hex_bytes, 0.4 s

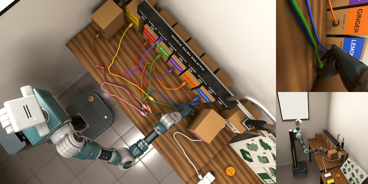R 340 1325 -19, 67 69 -27, 38 -1 92, 16, tips 15 25 125, 15 68 125, 7 43 74, -10 40 66, -22 39 60. Base. Camera 1338, 1 100 9, 100 -1 0

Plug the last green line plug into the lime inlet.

800800800800800800F6180287580180E785802800800800800800800800800800800800800
